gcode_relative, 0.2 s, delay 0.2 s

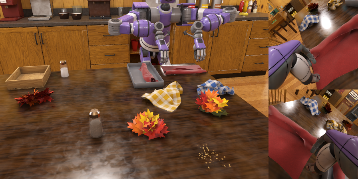R 449 -97 812, 1 0 -100, 100 6 1, 31, tips 15 24 124, 21 70 125, 4 70 125, -12 70 122. L 453 142 811, 1 0 -100, -100 5 -1, 31, tips 15 -24 124, 21 -70 126, 4 -70 125, -13 -70 122. Base. Camera 1755 -535 1258, -88 16 -44, 18 98 0

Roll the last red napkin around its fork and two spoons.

T1 G91 G1 X-9.8 Y5.7 Z-11.4
T2 G91 G1 X-4.0 Y3.3 Z-11.8
